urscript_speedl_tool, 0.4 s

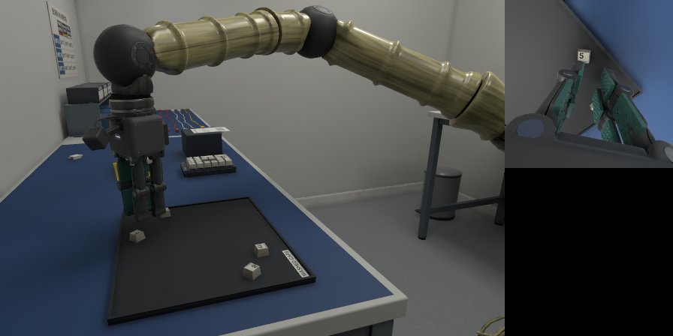R -181 215 523, 0 100 1, -72 0 70, 24. Camera 1129, 0 28 96, 100 1 0

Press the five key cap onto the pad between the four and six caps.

speedl(in_tool([0.061, -0.033, 0.026, 0.01, 0.00, -0.40]), a=5)
rq_move(201)
